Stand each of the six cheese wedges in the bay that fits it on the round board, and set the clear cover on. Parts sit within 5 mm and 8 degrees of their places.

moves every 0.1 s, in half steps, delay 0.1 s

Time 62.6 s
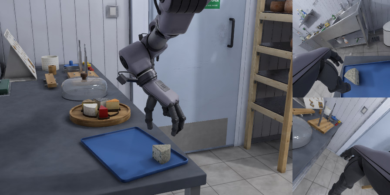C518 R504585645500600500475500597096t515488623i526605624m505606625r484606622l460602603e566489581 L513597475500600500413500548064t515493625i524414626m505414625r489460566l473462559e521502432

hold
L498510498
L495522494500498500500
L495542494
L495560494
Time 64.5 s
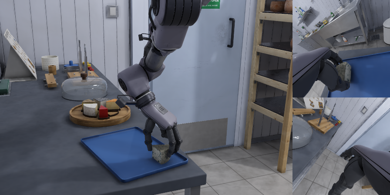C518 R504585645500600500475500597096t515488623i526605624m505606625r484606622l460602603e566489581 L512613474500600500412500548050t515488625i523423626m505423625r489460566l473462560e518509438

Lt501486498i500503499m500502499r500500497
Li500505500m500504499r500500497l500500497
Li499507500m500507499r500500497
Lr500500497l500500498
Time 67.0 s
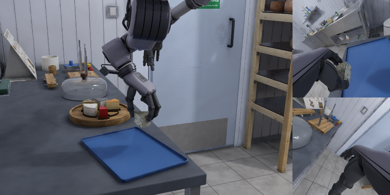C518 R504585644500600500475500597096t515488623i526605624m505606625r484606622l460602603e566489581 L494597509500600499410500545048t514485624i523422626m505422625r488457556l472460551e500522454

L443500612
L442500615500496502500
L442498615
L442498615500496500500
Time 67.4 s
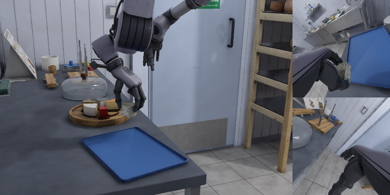C518 R504585645500600500475500597096t515488623i526605624m505606625r484606622l460602603e566489581 L482597533499600499409499542048t515485625i523422626m505422625r488457556l472460551e491529476

L441500613
L443500608500496502500
L450498600
L457498585
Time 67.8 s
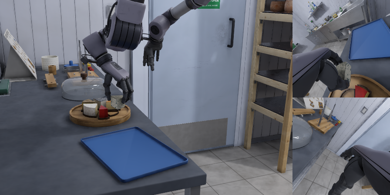C518 R504585644500600500475500597096t515488623i526605624m505606625r484606622l460602603e566489581 L472597553499600499408499540048t515485625i523422626m505422625r488457556l472460551e485530494

L470500557
L480500538500498500500
L492500519
L497500506
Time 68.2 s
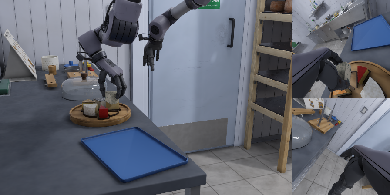C518 R504585645500600500475500597096t515488623i526605624m505606625r484606622l460602603e566489581 L466597564499600499408500539048t515485625i523422626m505422625r488457556l472460551e482528511

hold
hold
hold
L500508500498502498500
L498520500495502494500
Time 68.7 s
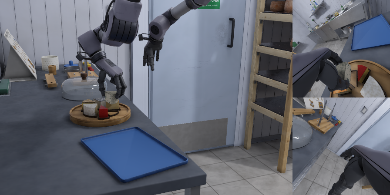C518 R504585644500600500475500597096t515488623i526605624m505606625r484606622l460602603e566489581 L466597564499600499408499539048t515485625i523422626m505422625r488457556l472460551e482528511

L496530502495502488500
L494536503492502485500
L494536503492500485500
L496530502495500488500
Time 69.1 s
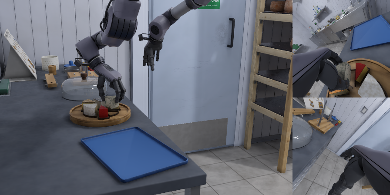C518 R504585644500600500475500597096t515488623i526605624m505606625r484606622l460602603e566489581 L466604564507600494409509541048t515485625i523422626m505422625r488457556l472460551e479524522

L496520500
L496514500500500498500
L494508503
L490504505
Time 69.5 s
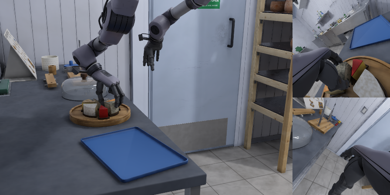C518 R504585645500600500475500597096t515488623i526605624m505606625r484606622l460602603e566489581 L465608564512599492409514540048t515485625i523422626m505422625r488457556l472460551e478522528

L492502505503500506500
L498502500505500512500
L508506495506500517500
L510506495508500519500
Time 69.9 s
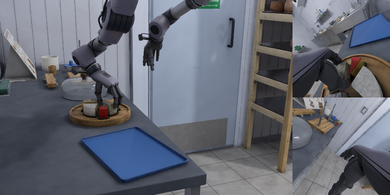C518 R504585645500600500475500597096t515488623i526605624m505606625r484606622l460602603e566489581 L464609565507600495409508540047t515485625i523422626m505422625r488457556l472460551e480524524

L508504497508500515500
L506504497
L502502500502500504500
hold
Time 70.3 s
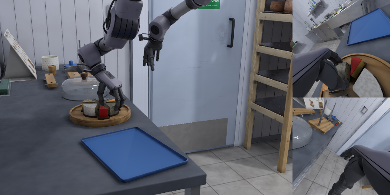C518 R504585645500600500475500597096t515488623i526605624m505606625r484606622l460602603e566489581 L465610565498600498409499540047t515485625i523422626m505422625r488457556l472460551e483527518

L502502500500500500500
L500502500
hold
Lt500491499i500504499m500504499
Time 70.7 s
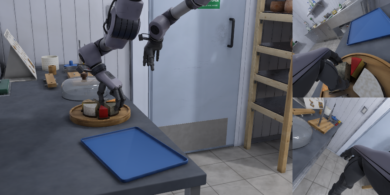C518 R504585645500600500475500597096t515488623i526605624m505606625r484606622l460602603e566489581 L465610565498600499409498540047t515485625i523422626m505422625r488457556l472460551e483527518

Lt500497500i500501500m500501500
Lt500501500i500499500m500499500
hold
Li500499500m500499500
Lt500501500i500499500m500499500
Lt500503500i500497500m500497500
Lt500504500i500496500m500497500
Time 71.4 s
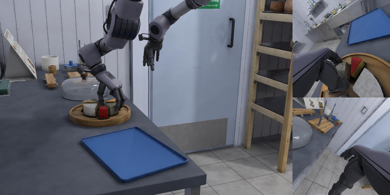C518 R504585645500600500475500597096t515488623i526605624m505606625r484606622l460602603e566489581 L465610565497600499409498540053t515488625i524420625m505420625r488457556l472460551e483527518

Lt500502500r500501502l500501502
Li500499500r500501505l501502505
L500498500m500499500r500501506l501503506
L500490500r500501506l500501505
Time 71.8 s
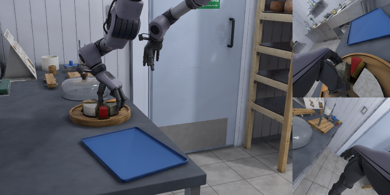C518 R504585645500600500475500597096t515488623i526605624m505606625r484606622l460602603e566489581 L465610565497600499409498540058t515490625i524417626m505418625r488459560l473462555e483527518

L500474500t500498500i500502500m500501500r500501506l500500504
L497444506500494500500t500496500m500502500
L490416517500484500500t500492500i500503500m500504500r500500499l500500499
L474400543500462500500t500500499i500501500m500501500r500500501l500500501
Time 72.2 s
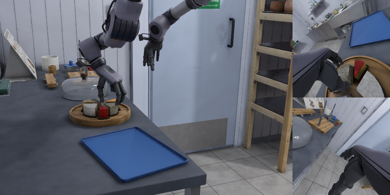C518 R504585644500600500475500597096t515488623i526605624m505606625r484606622l460602603e566489581 L464599566497600499407498536052t515486625i524419626m505419625r489460565l473462559e481527513

L461400568500438498500t500502500m500499500
L447422592502418498500i500499500
L441446605502406498500
L439474609502402498500
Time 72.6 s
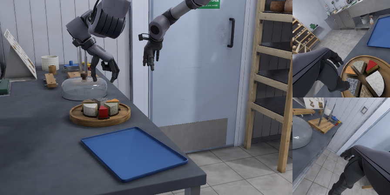C518 R504585645500600500475500597096t515488623i526605624m505606625r484606622l460602603e566489581 L455583583498600498401498485054t515488625i524419626m505419625r489460566l473462560e469522515

L439490611502398498500
L437500611504398500500
L439500609504402502500
L446500596504414502500
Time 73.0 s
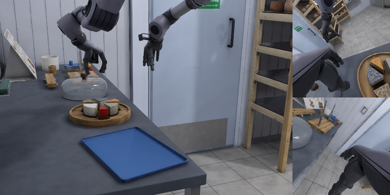C518 R504585644500600500475500597096t515488623i526605624m505606625r484606622l460602603e566489581 L443582605501600498434499425054t515488625i524419626m505419625r489460566l473462560e466518523

L454500583502426502500
L466502560502444504500
L480500538502464504500
L490502519502480502500
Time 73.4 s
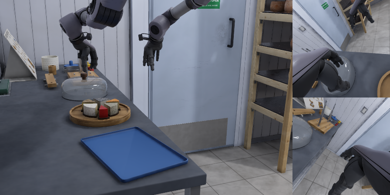C518 R504585645500600500475500597096t515488623i526605624m505606625r484606622l460602603e566489581 L436582618500600500470500405054t515488625i524419626m505419625r489460566l473462560e469517530

L495502509
hold
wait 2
B501500500
B509500500
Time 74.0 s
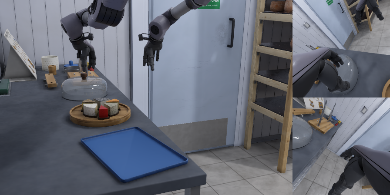C518 R504585644500600500475500597096t515488623i526605624m505606625r484606622l460602603e566489581 L435582620500600500473500404054t515488625i524419626m505419625r489460566l473462560e469516531

B524502500
B540504500
B551505500
B554505501
